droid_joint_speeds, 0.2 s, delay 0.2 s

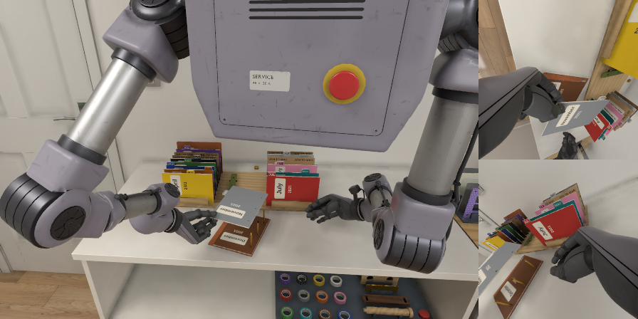R joints -12 -5 93 59 -59 -6, 352 -32 82, -19 86 -47, 98 13 -15, 4, tips 15 37 125, 21 57 125, 5 57 125, -12 57 122, -30 58 110. L joints -48 21 114 67 -25 104, 237 247 108, 76 -65 -3, -7 -12 99, 0, tips 15 -41 124, 21 -54 125, 5 -52 125, -12 -43 56, -28 -40 52. Torso joints 713. Base. Camera -479 -27 690, 86 23 -46, 25 -97 -2

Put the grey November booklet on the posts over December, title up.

[0.00, 0.00, 0.00, 0.00, 0.00, 0.00, 0.95, 0.000, 0.000, 0.000, 0.000, 0.000, 0.000, 0.000, 0.000, 0.000, 0.000, 0.000, 0.000, 0.000, 0.000, 0.000, 0.01, 0.01, -0.01, 0.01, 0.00, 0.00, 1.00, 0.000, 0.000, 0.000, -0.005, 0.005, -0.003, 0.000, -0.002, 0.009, 0.000, 0.000, 0.000, -0.001, -0.005, -0.005, 0.000, 0.000, 0.000, 0.00]
